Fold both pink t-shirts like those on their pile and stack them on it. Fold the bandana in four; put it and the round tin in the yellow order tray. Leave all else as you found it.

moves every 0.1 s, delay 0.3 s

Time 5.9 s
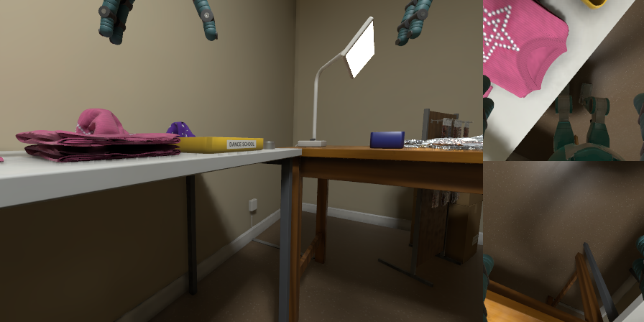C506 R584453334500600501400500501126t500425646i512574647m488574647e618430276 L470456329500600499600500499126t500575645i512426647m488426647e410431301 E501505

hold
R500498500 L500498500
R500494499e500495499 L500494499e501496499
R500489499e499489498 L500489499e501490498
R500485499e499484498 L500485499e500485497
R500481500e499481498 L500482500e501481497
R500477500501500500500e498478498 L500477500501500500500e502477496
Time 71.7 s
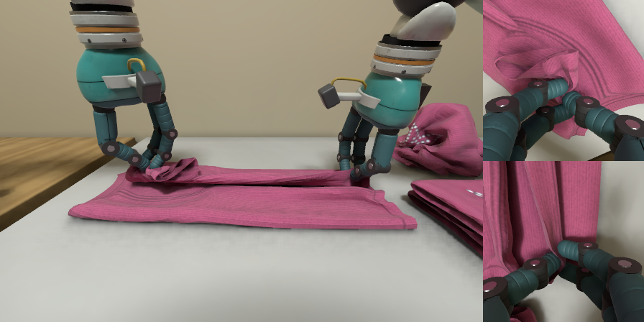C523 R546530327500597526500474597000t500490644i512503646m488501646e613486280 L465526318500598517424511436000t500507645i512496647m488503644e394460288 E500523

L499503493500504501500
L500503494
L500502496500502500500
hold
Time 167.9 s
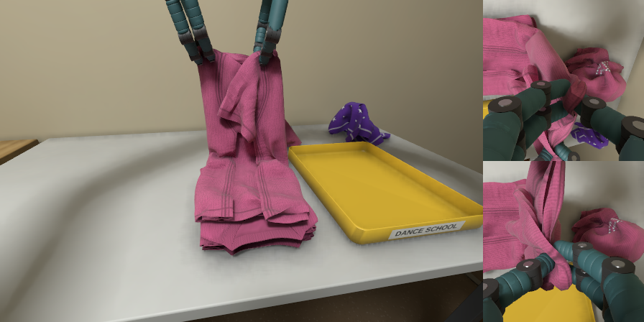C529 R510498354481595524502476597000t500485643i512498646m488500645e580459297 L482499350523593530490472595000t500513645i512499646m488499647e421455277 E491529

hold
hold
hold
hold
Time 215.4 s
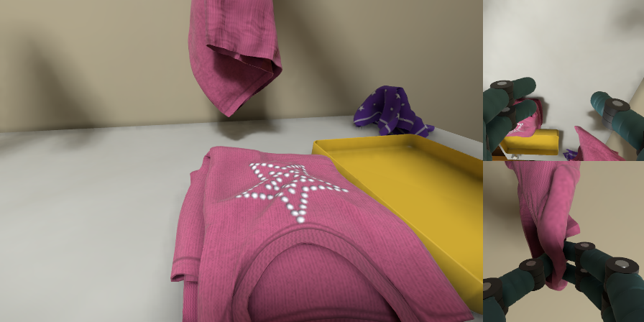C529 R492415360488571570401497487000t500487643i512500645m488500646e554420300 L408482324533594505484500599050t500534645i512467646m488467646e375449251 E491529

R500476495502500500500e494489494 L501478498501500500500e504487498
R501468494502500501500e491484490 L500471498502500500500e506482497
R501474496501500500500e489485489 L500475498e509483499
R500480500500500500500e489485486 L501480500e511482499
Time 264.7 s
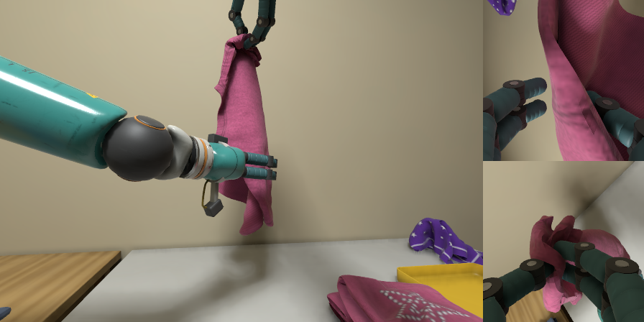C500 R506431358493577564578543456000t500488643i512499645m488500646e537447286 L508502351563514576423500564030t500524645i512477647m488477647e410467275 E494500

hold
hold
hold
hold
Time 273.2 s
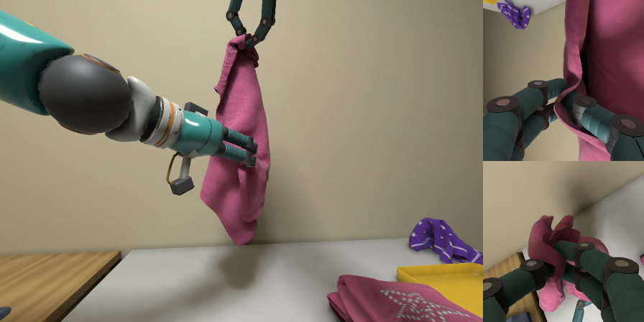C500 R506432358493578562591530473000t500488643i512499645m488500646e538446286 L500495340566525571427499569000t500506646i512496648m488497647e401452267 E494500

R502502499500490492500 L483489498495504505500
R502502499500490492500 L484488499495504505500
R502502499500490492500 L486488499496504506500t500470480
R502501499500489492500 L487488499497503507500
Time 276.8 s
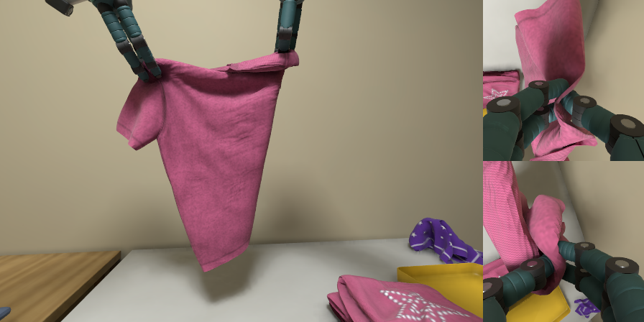C500 R522445350495585552520450584000t500488643i512500645m488500646e570446289 L458458339531583546475461589000t500505646i512497647m488497647e413411243 E494500

R505503498499493496500e509497497 L499495502501501504500e503501503
R505505498499493496500e508498498 L499498501500501504500e502502504
R504502498500494497500e508497497 L499496501500501503500e501502503
R503501498500495498500e507496496 L500496501500501503500e501502503
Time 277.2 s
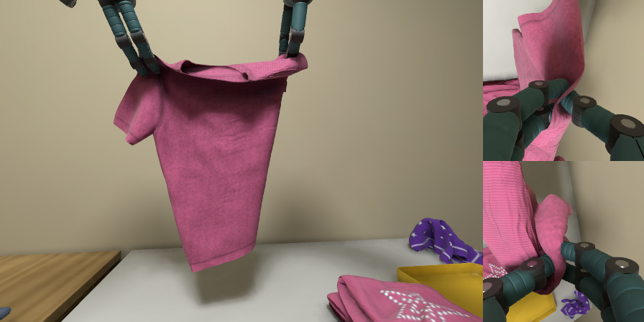C500 R525447348495586551505449586000t500488643i512500645m488500646e576444287 L458455339525586545480459589000t500505645i512497647m488497647e414411244 E494500

R503503499499496498500 L500499501500501503500e500503503
R503502499500497498500e505497498 L500499501e500502503
Re504498498
hold
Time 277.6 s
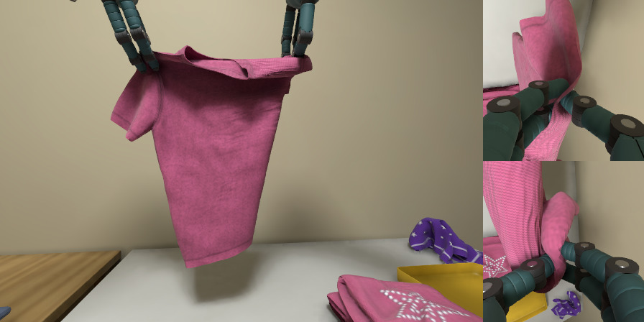C500 R526448348494587550495450586000t500488643i512500645m488500646e579443286 L457454340522587545484458589000t500505645i512497647m488497647e415412246 E494500

hold
hold
hold
hold
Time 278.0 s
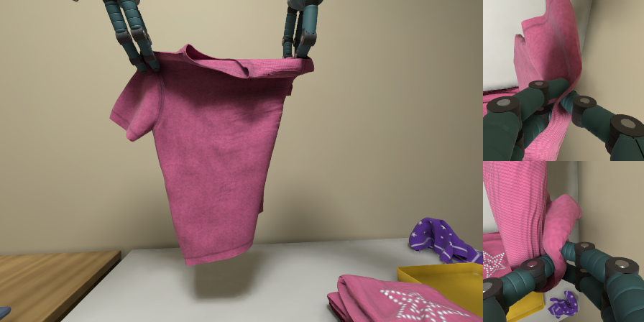C500 R527448347495587550492450586000t500488643i512500645m488500646e580442285 L457454340521587545485458589000t500505645i512497647m488497647e415412246 E494500

hold
hold
hold
hold
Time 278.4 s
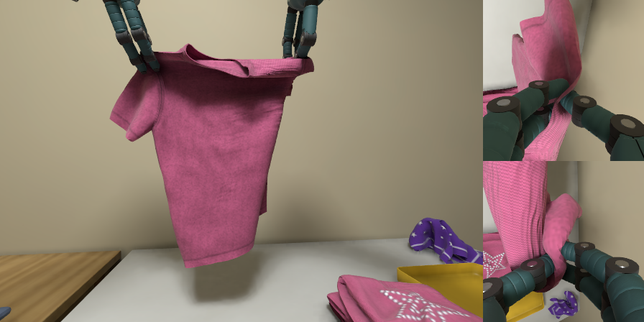C500 R527449347495587550492450586000t500488643i512500645m488500646e580442285 L457454340521587545485458589000t500505645i512497647m488497647e415413247 E494500

hold
hold
hold
hold
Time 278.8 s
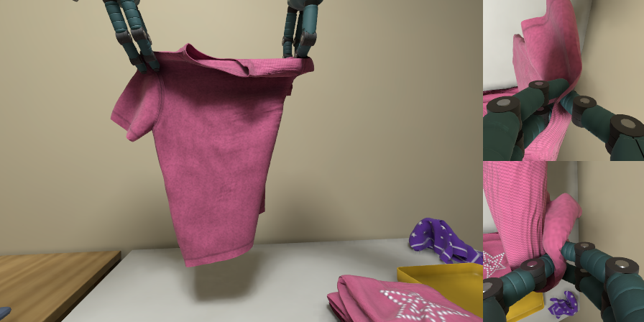C500 R527449347495587550492450586000t500488643i512500645m488500646e580442285 L457454340521587545485458589000t500505645i512497647m488497647e415413247 E494500

hold
Re502495497
Re505488493
Re507483490
Re507483489
Re505483489
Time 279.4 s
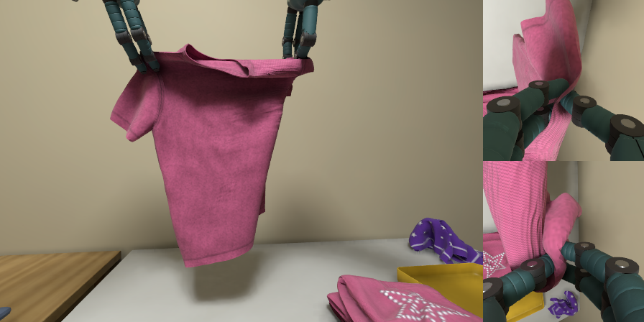C500 R527449347495587550492450586000t500488643i512500645m488500646e581442285 L457454340521587545485458589000t500505645i512497647m488497647e415413246 E494500

R500499500e503482488
Re503483488
Re501482488
Re500484489
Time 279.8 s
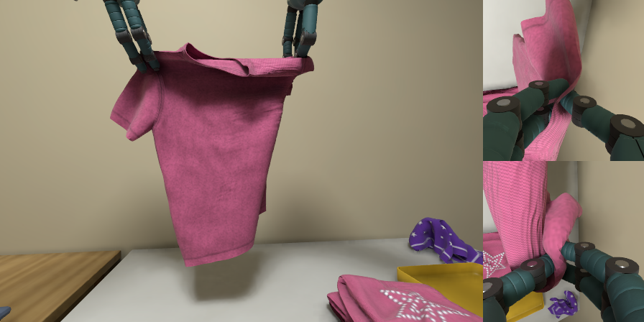C500 R527449347495587550492450586000t500488643i512500645m488500646e583434280 L457454340521587545485458589000t500505645i512497647m488497647e415412247 E494500

R501499500500500500500e499483488
R501500499500502501500
R500500499500504502500
R499499500500506503500
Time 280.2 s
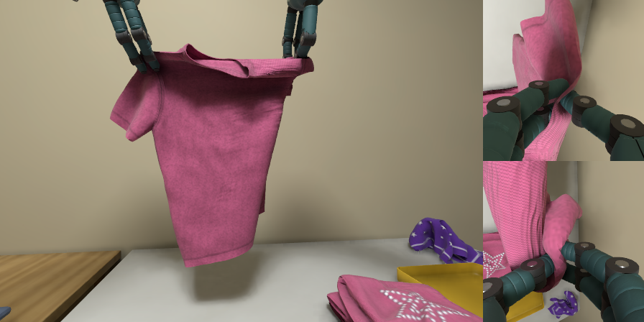C500 R527449347495587550492450586000t500488643i512500645m488500646e584426275 L457454340521587545485458589000t500505645i512497647m488497647e415413247 E494500

R498500500499508504500
R498500500499510506500
R499500500500512507500
R499500500500514508500
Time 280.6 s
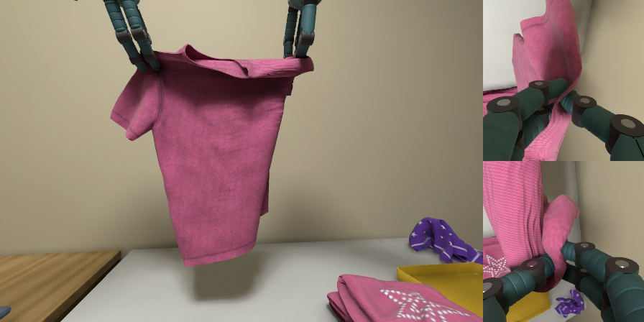C500 R527448347495587550500450587000t500488643i512500645m488500646e583424273 L457454340521587545485458589000t500505645i512497647m488497647e415412247 E494500

R499500500499515508500
R499500500499515508500
R499500500499515509500
R500499500499516509500e499496497
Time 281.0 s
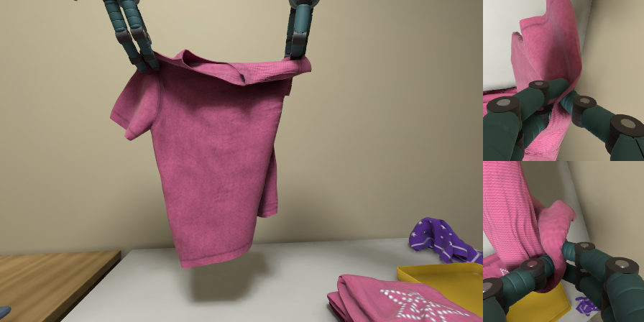C500 R526449347495586550522452585000t500488643i512500645m488500646e583424274 L457454340521587545485458589000t500505645i512497647m488497647e415412247 E494500

R501499500499516508500
R501500499499515508500
R501501500499515509500
R501500500499515509500
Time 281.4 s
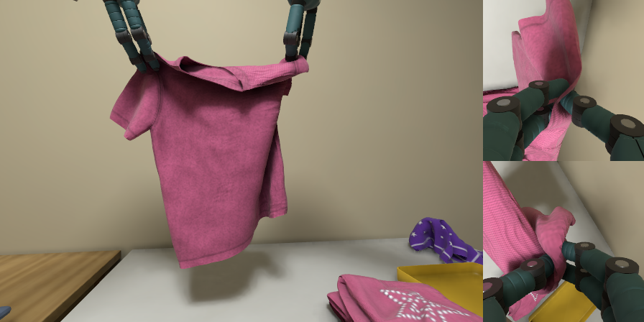C500 R526448347495587550547458578000t500488643i512500645m488500646e582423273 L457454340521587545485458589000t500505645i512497647m488497647e415412247 E494500

R502500500499515508500
R502500500500516508500
R502500500500516509500
R502500500499515509500
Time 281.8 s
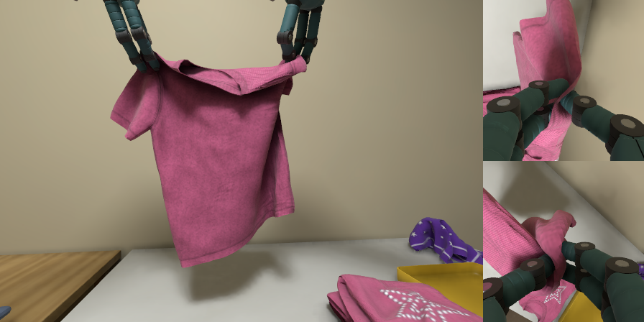C500 R526448347495587549568467565000t500488643i512500645m488500646e582423273 L457454340521587545485458589000t500505645i512497647m488497647e415412247 E494500

R503500501499515509500
R503500501499515508500
R503500500499515508500e501497497
R503500500499515509500
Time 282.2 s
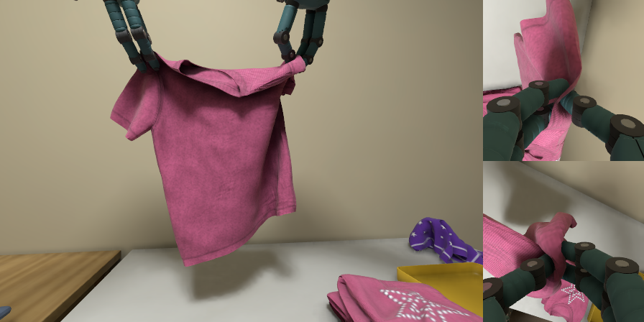C500 R527448347495587550585478547000t500488643i512500645m488500646e583422273 L457453340521587545485458589000t500505645i512497647m488497647e415412247 E494500

R503499500499515509500
R504500500499516508500
R504500500499516508500
R503499500500515509500
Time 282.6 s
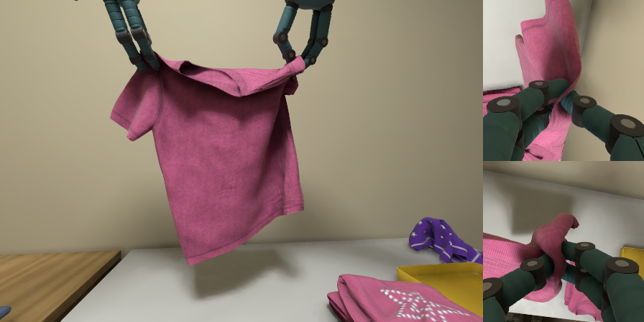C500 R529448348495587550596490526000t500488643i512500645m488500646e584422272 L457453340521587545485458589000t500505645i512497647m488497647e415412247 E494500

R503499500500515509500
R504500501499515509500
R503500501499515508500
R503500500499516508500e500497497
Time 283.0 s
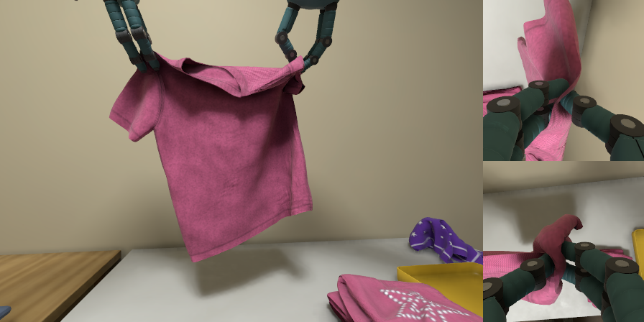C500 R530448348495586550600504503000t500488643i512500645m488500646e585422271 L457453340521587545485458589000t500505645i512497647m488497647e415412247 E494500

R503500500499516508500
R503500500499515509500
R503502501499515509500
R503500501500514508500
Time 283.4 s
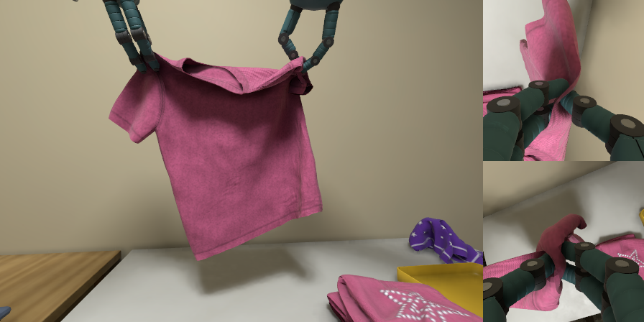C500 R531449348496587550597516480000t500488643i512500645m488500646e586422271 L457454340521587545485458589000t500505645i512497647m488497647e415413247 E494500

R502499500500513507500e501496496
R501500499499512506500e495484487
R500500499499510506500e487471478
R501498500500508505500e485471477
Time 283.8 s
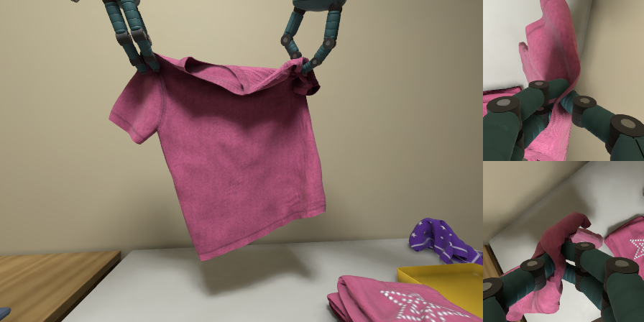C500 R533449348495586550587528460000t500488643i512500645m488500646e586422270 L457454340521587545485458589000t500505645i512497647m488497647e415413246 E494500

R502498500500506503500e486479482 Le502497499
R502501501500504502500
hold
R501499500500500500500
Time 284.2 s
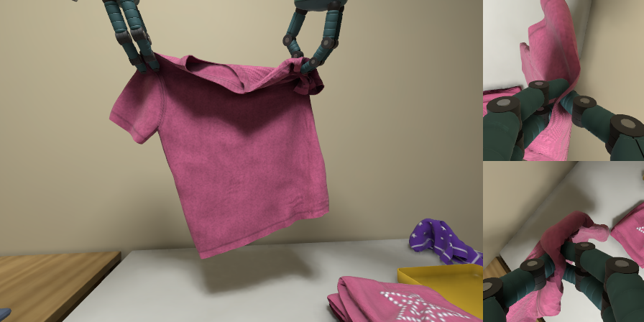C500 R533449348495586550578535448000t500488643i512500645m488500646e582413262 L457454340521587545485457589000t500505645i512497647m488497647e415413246 E494500

hold
R500499499
hold
hold
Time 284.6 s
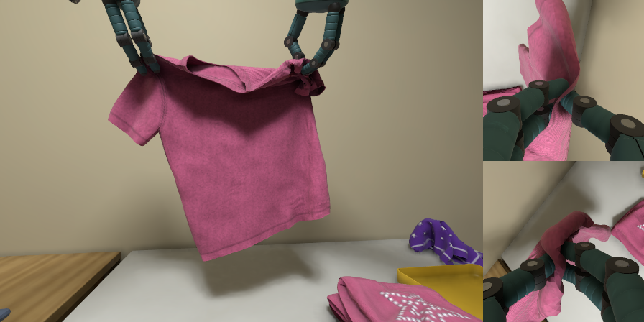C500 R533450348495587550576535446000t500488643i512500645m488500646e580411260 L457455340521587545485458589000t500505645i512497647m488497647e415413246 E494500

hold
hold
hold
hold
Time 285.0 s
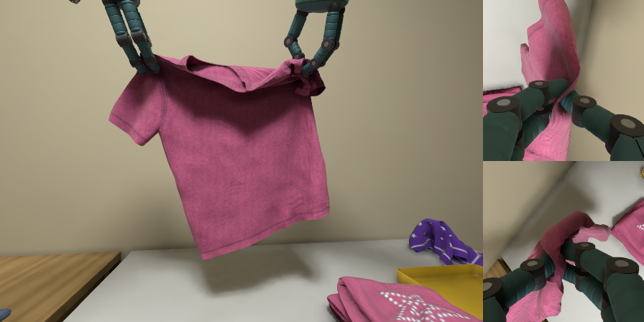C500 R533450348495587550577535446000t500488643i512500645m488500646e580411260 L457455340521587545485458589000t500505645i512497647m488497647e416413246 E494500

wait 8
E503504
E512518
E522533
E525537
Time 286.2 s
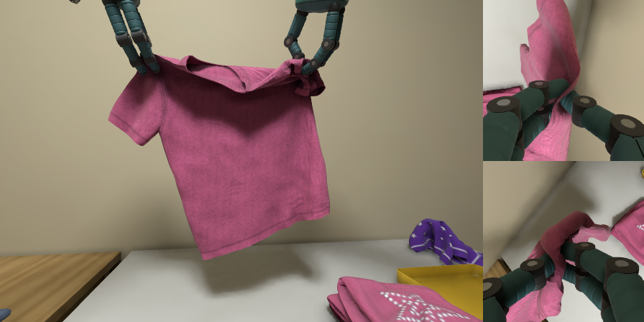C500 R533450348495587550577535446000t500488643i512500645m488500646e580411260 L457455340521587545485458589000t500505645i512497647m488497647e416413246 E494500

hold
hold
hold
hold
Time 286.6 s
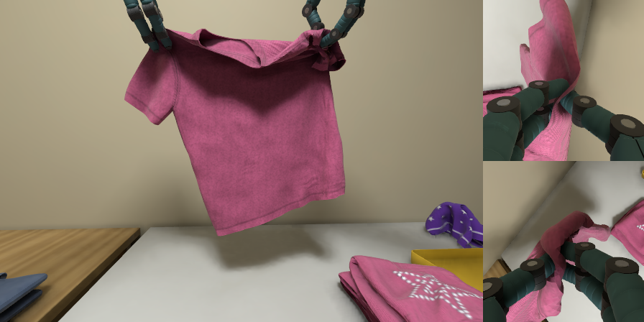C506 R541447345499587550573535441000t500488643i512500645m488500646e583408255 L465452343524587543491458590000t500505645i512497647m488497647e417410252 E498506

hold
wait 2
R499503498e500498496 L499500499
R498506497500499500500e500497495 L498500497500500501500
R498509495499498500500e500497496 L497501495
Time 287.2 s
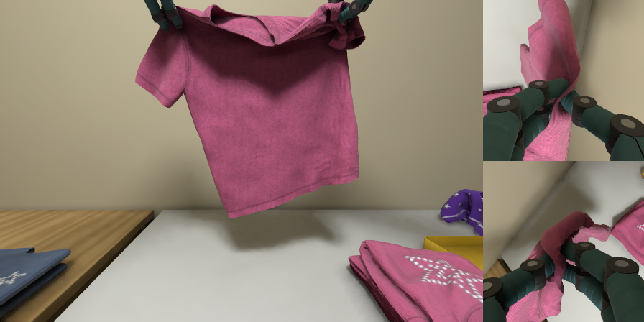C509 R545446344500587550571535439000t500488643i512500645m488500646e583407252 L469451344525587542494458590000t500505645i512497647m488497647e418409254 E500509

R497508494500498500500e501496494 L498499494500500501500
R496512492499498500500e501496493 L497501492
R496516492499497500500e501497495 L496504492500500502500
R495517490499497500500e502496493 L496502491500500502500e492500494
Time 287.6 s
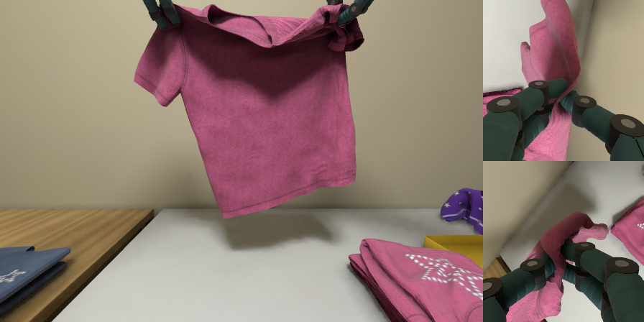C509 R544448343499587550572535440000t500488643i512500645m488500646e583406251 L468451343524587542494458590000t500505645i512497647m488497647e417408254 E500509

R495518488499497500500e502496492 L496502489e489501495
R495518487499496500500e502495492 L495503487500499501500e488503495
R495519485499495500500e503496492 L495504486500499502500
R495518485499495500500e502496492 L496504485499500502500
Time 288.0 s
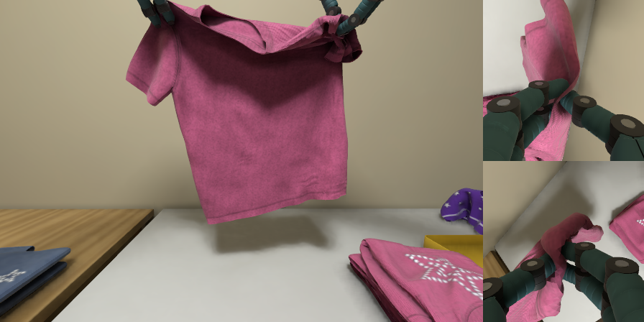C509 R542454339498587549574534443000t500488643i512500645m488500646e584404248 L467451339522588542495457590000t500505645i512497647m488497647e414408251 E500509

R495519484498496500500e501496493 L496504485499500502500e490501493
R495517484498496500500e502497493 L496504485500500502500e487503494
R495515484499496500500e503497492 L496503484500500502500e489501492
R497517483499496500500e504498493 L496505483499499502500e491501492
